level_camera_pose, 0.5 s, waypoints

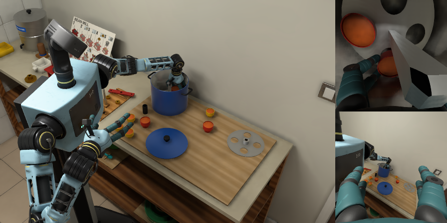R -190 771 818, 28 10 96, 93 -27 -24, 112, tips 19 -66 131, 19 66 131, -19 66 131, -19 -66 131. L 47 1265 1633, -1 99 16, -83 -10 56, 42, tips 19 28 130, 19 -30 131, -19 -28 131, -19 28 131. Base. Camera 1363, 0 66 75, 100 0 0
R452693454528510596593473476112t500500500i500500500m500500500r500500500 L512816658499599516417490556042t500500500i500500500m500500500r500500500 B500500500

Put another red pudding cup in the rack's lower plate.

L512823658500599516418490557027t500492498i500513497m500512498r500489498
